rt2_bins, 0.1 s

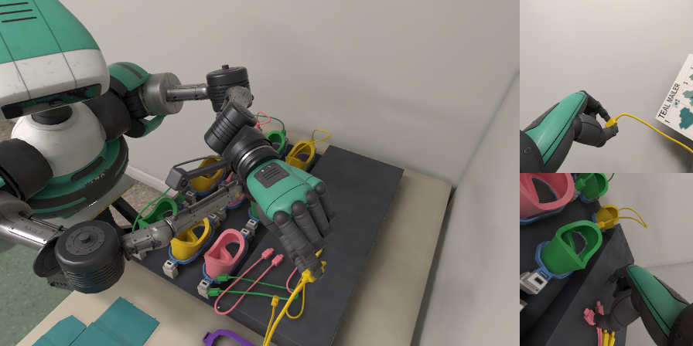R 546 238 25, 44 1 -90, -2 100 0, 38, tips 13 10 124, 15 84 126, 7 44 74, -10 40 66, -21 39 60. L 709 -89 368, 68 -19 -71, -56 49 -67, 3, tips 23 -35 124, 17 -59 125, 7 -45 62, -10 -43 56, -22 -42 51. Base. Camera 776 -330 740, -37 64 -67, 86 51 0

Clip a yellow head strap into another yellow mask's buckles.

0 128 128 128 128 128 128 156 128 128 128 128 128 128 128 128 128 128 128 128 128 128 128 136 137 127 128 126 129 254 128 128 128 128 128 128 128 128 128 128 128 128 128 128 128 128 128 128
